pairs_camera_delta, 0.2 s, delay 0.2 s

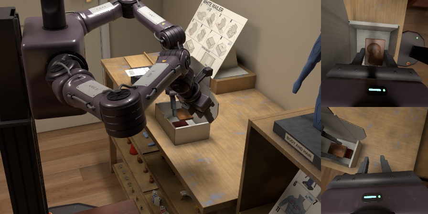R 148 32 1324, 42 55 72, 67 35 -66, 34. L 84 19 1521, 8 97 23, -94 15 -31, 55. Base. Camera 829, 1 -88 -48

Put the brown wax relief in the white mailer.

R: position x=-1 y=-2 z=+1 rotation rx=+0.0 ry=+0.0 rz=-0.1 | L: position x=-1 y=+5 z=+7 rotation rx=-0.2 ry=-0.5 rz=-0.5 grip=-10 | base forward=+0 left=+0 turn_left=+0.0
